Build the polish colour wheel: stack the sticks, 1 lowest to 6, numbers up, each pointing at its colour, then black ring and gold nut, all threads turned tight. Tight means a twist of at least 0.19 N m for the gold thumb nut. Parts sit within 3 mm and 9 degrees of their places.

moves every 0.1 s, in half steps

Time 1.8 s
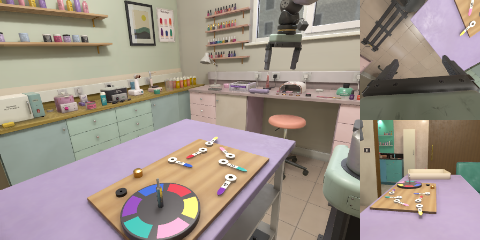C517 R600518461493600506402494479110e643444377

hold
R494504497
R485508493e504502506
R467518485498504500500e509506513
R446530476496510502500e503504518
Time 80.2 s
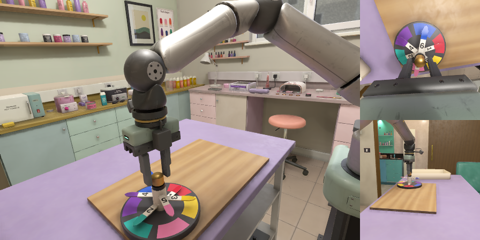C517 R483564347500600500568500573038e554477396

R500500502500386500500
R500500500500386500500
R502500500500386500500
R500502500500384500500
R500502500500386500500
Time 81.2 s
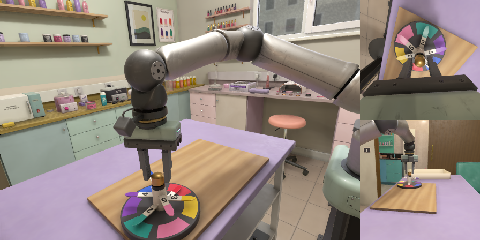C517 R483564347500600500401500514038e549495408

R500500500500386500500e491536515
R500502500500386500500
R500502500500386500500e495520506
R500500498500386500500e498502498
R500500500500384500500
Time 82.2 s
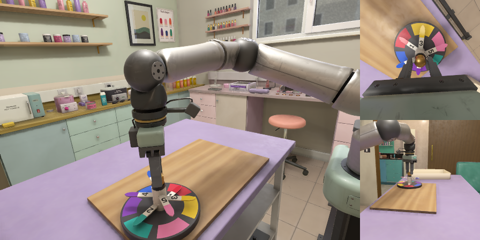C517 R483564347500600500510500400038e547501411

hold
hold
R500500500500500500462
hold
hold
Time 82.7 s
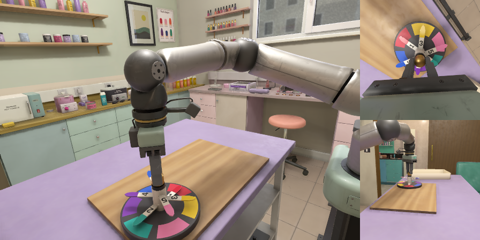C517 R483564347500600500511500401027e547501411

hold
R500500502500504500500
R500500502500524500500
R500500502500552500500
R500500502500582500500
R500500502500604500500
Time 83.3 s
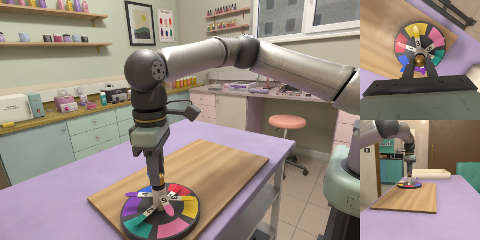C517 R483564347500600500475500403027e548498410

R500500502500612500500
R500500502500616500500
R500500502500616500500
R500500502500616500500e509472485
R500500502500616500500
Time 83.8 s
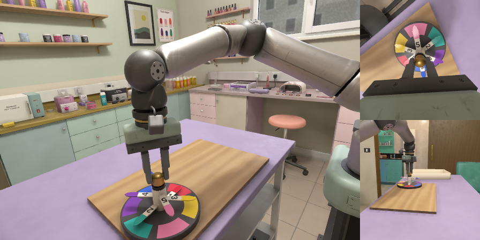C517 R483564347500600500403500476027e550490406

R500500502500616500500
R500502502500616500500
R500502502502616500500
R500502502502616500500
R500502502500614500500
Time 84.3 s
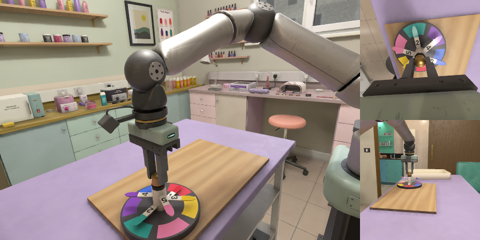C517 R483564347500600500434500576027e553480399

R500502502500614500500
R502502502500614500500
R502502502500616500500
R502502502500616498500
R500500502500614498500
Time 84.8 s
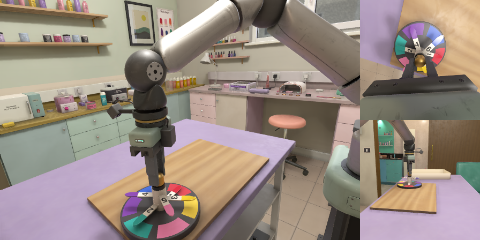C517 R483564347500600500527500596027e555472391

R500500502500614500500e504484480
R500500502500614500500e501494494
R500500502500614500500e502496496
R500500502500614500500e500498498
R500500502500610500500e498502504
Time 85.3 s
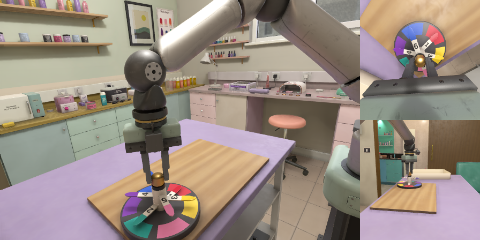C517 R483564347500600500598500522027e556470388

R500500502500590500500
R500500502500566500500
R500500502500536500500
R500500502500512500500
hold
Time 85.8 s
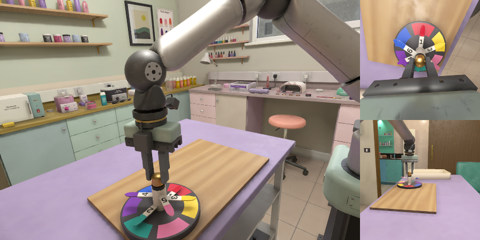C517 R483564347500600500592500460027e556469386

hold
R500500502500498500511
hold
hold
hold
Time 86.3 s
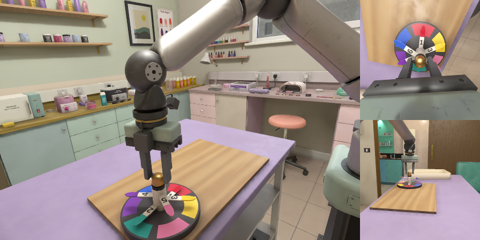C517 R483564347500600500592500460038e556469386

R500500498500486500500
R500500498500464500500
R500500500500434500500
R500502502500406500500
R500502500500392500500
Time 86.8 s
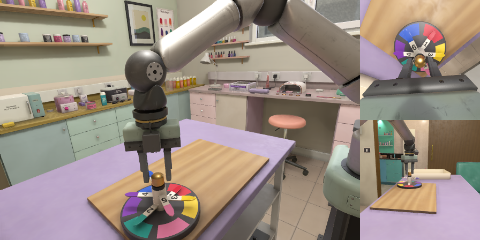C517 R483564347500600500600500507038e555472391

R500500500500388500500
R500500500500386500500
R500500500500384500500
R500500500500386500500
R500500500502386500500
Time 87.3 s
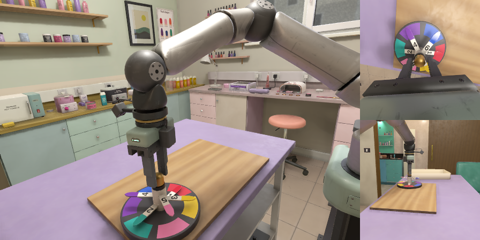C517 R483564347500600500541500591038e553480400

R500500500502386500500
R500500498500386500500
R500500500500386500500
R500502502500386500500
R500502500500386500500
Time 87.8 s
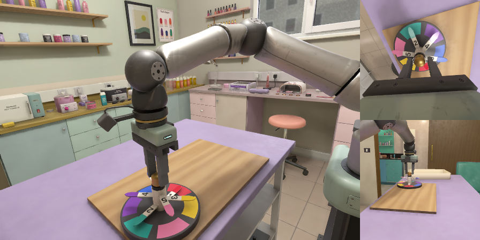C517 R483564347500600500430500571038e550489406

R500500500500386500500e490540519
R500500500500386500500
R500500500500386500500
R500500500500386500500
R500500500502386500500
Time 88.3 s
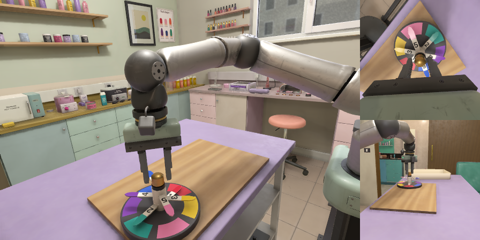C517 R483564347500600500402500482038e548499410

R500502500500384500500
R500500498500386500500e498506502
R500500500500386500500
R502498498500384500500e502492498
R500502500500398500500
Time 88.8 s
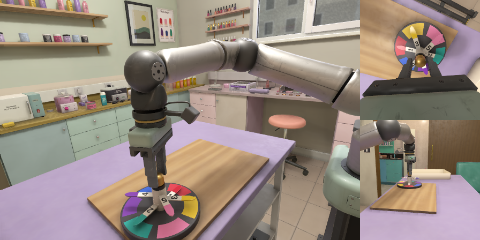C517 R483564347500600500480500402038e547501411

R500500500500422502500
R500502500500450500500
R500498500500478500500
hold
hold
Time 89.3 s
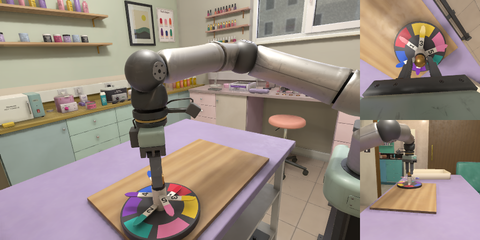C517 R483564347500600500512500401038e547503411

R500502502500502500462
hold
hold
hold
R500500502500504500500
R500500502500524500500
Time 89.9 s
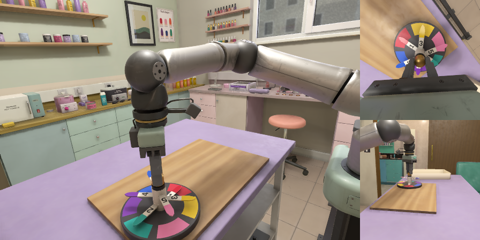C517 R483564347500600500508500400027e547503411

R500500502500550500500
R500500502500580500500
R500500502500604500500
R500500502500614500500
R500500502500616500500
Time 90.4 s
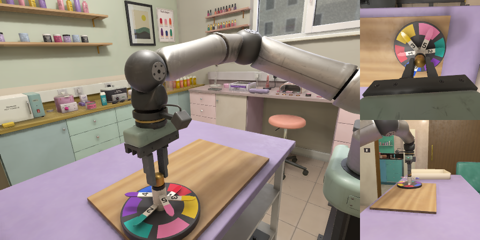C517 R483564347500600500438500422027e548496409

R500500502500616500500
R500500502500616500500
R500500502500616500500
R500500502500616500500e509472483
R500500502500618500500
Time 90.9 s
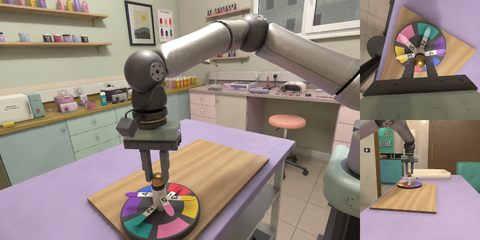C517 R483564347500600500402500519027e551487404

R500500502500616500500
R500502502500616500500
R502502502500616500500
R502502502500616500500
R502500502500614498500
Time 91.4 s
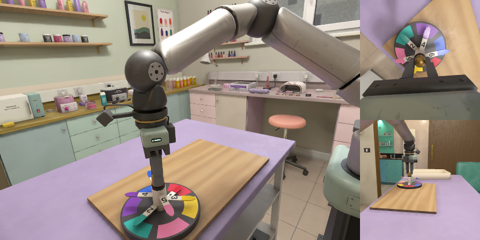C517 R483564347500600500483500599027e553478397

R502500502500614498500
R502500502500616500500
R502502502500616500500
R502500502500614500500
R502500502500614500500e504486482
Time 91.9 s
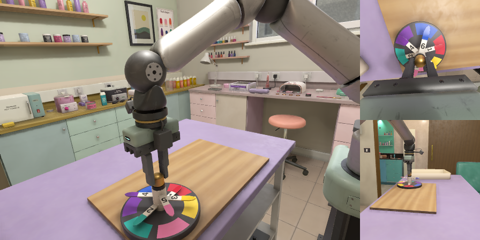C517 R483564347500600500579500561027e556471388

R502500500500616500500e500498498
R502500500500616500500e498502502
R500500500500612500500
R500500500500590500500
R500500500500566500500
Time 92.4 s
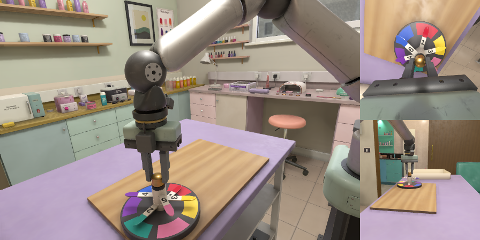C517 R483564347500600500595500470027e556469386

R500500500500536500500
hold
hold
R500500500500500500511
hold
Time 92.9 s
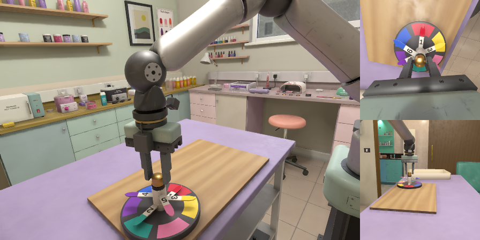C517 R483564347500600500591500460035e557468384

hold
hold
R500500500500494500500
R500500500500474500500
R500500502500450500500
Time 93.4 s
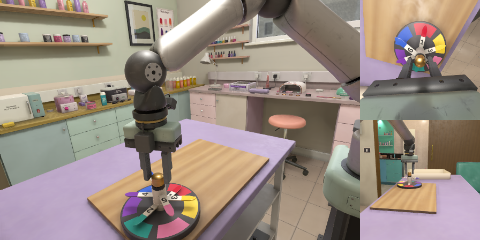C517 R483564347500600500596500473038e556468385

R500500502500422500500
R500500500500400500500
R500502500500390498500
R500500500500388498500
R500500500500388500500
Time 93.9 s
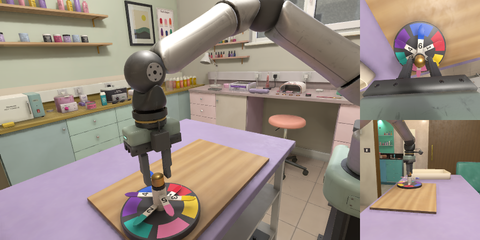C517 R483564347500600500577500564038e554475394

R500500500500388500500
R500502500500388500500
R500502500500388500500
R500500500500388500500
R500500498500388500500
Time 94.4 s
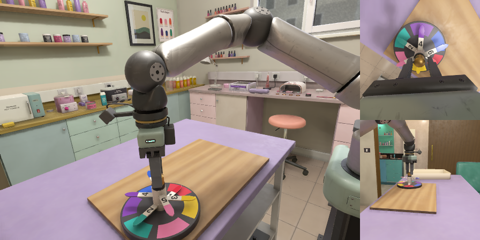C517 R483564347500600500481500598038e552484402

R500500500500388500500
R500500500500388500500
R500500500500388500500
R500500498500388500500
R500500500500388500500e489538517
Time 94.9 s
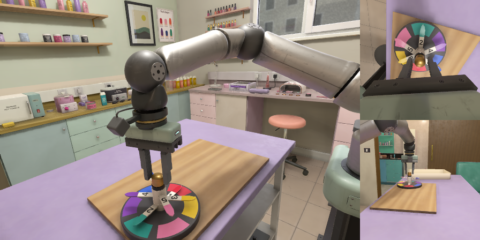C517 R483564347500600500409500540038e549492407

R500500500500388500500
R500502500500388500500
R500502500500388500500
R500500500500388500500
R500500500500392502500e500504502
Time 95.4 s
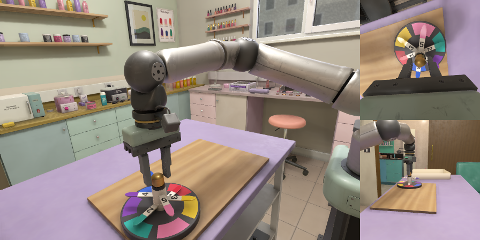C517 R483564347500600500427500432038e547501411

R500500500500410500500
R500500500500436500500
R500502500500466500500
R502500500500488500500
hold
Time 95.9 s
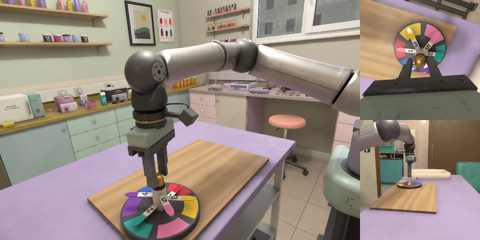C517 R483565347500600500460500408038e547502411

hold
R500500500500500500462
hold
hold
hold
R500500502500506500500
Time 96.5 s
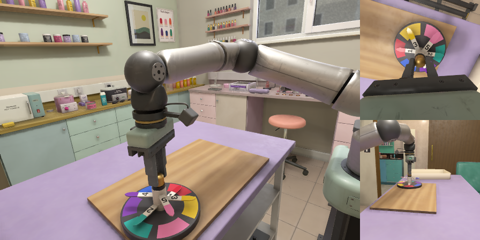C517 R483565347500600500461500408027e547502411

R500502502500524500500
R500504502500548500500
R500506502500576500500
R500508502502598500500
R500510502502608500500
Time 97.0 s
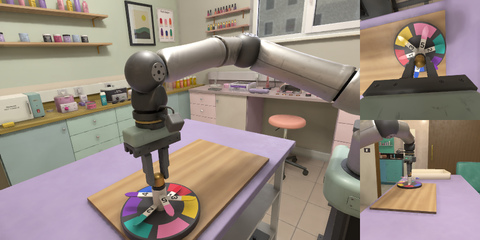C517 R483565347500600500419500442027e548497409

R500512502500610500500
R500512502500610500500e505478490
R500512502500610500500
R500512502500610500500
R500512502500610498500
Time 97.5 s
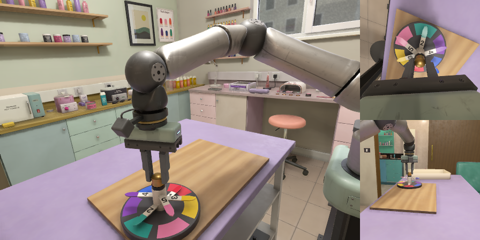C517 R483565347499600500408500540027e550489405

R500512502500610498500
R502512502500610498500
R502512502500610498500
R502512502500610498500
R502512502500610498500
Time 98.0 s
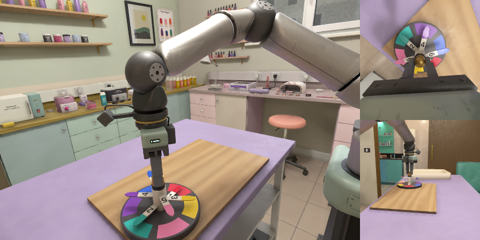C517 R483565347499600500477500597027e553480399

R502512502500610498500
R502512502500610498500
R502512502500608498500
R502512502500598498500
R502512502500586498500
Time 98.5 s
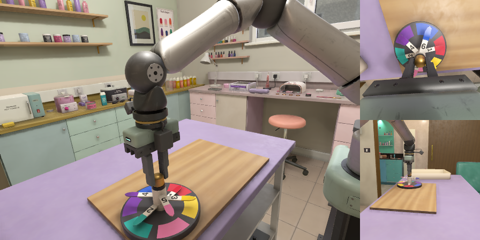C517 R483565347500600500570501571027e555473391

R502512500500574498500
R502512500500564498500e497496490
R500512500500556500500e496504502
R500512500500548500500
R500512500500540498500
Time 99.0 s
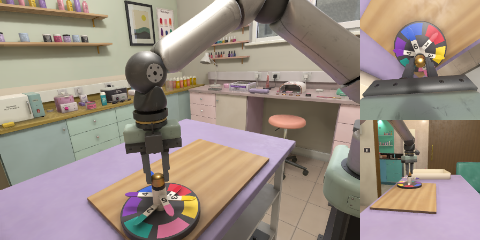C517 R483565347499600500598501518027e556471388

R500512500500532498500
R500512500500524500500
R500512500500516500500e496504504
R500510500500512500500e495508508
R500510500500510498500e497508508
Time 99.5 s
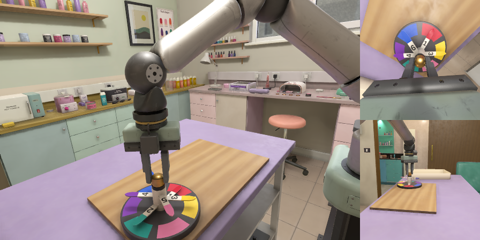C517 R483565347500600500600500497027e555470388

R500510500500510500500e497508506
R500510500500510500500e497506506
R500510500500512500500
R500510500500514498500
R500510500500512498500
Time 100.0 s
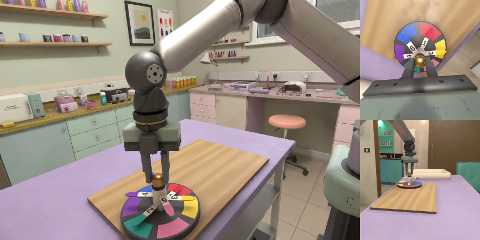C517 R483565347500600500599500489027e555471389

hold
hold
R500504500
R500500500500504500533
hold
hold
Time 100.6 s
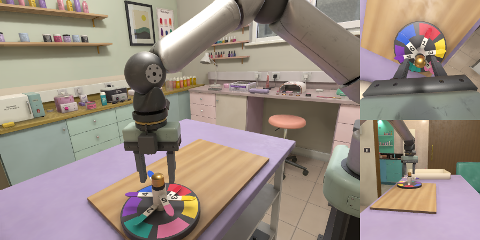C517 R483565347500600500599500487054e555471389

R500500500
R500498500
R500490500
R500480500500498500500
R502462500498494504500
